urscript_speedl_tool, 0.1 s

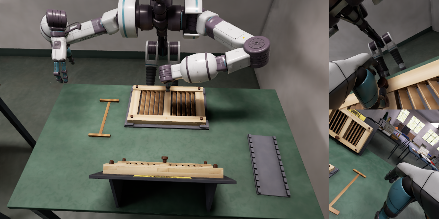R -501 776 921, 0 100 0, -4 0 -100, 119, tips 21 -14 152, 30 130 154, 6 130 155. L 15 1003 1033, 0 100 4, 14 4 -99, 12, tips 21 -35 134, 30 -80 136, 9 -56 86. Base. Camera 1055, 0 76 65, 100 0 0

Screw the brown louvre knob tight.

speedl(in_tool([0.000, 0.000, 0.000, 0.00, 0.00, 0.00]), a=5) # right
rq_move(0) # right
set_thumb([0.000, 0.000, 0.000]) # right
set_index([0.000, 0.000, 0.000]) # right
set_middle([0.000, 0.000, 0.000]) # right
speedl(in_tool([0.000, 0.000, 0.000, 0.00, 0.00, 0.00]), a=5) # left
rq_move(255) # left
set_thumb([-0.018, -0.013, 0.000]) # left
set_index([0.014, 0.008, 0.000]) # left
set_middle([0.000, 0.000, 0.000]) # left
set_base([0.000, 0.000, 0.00])
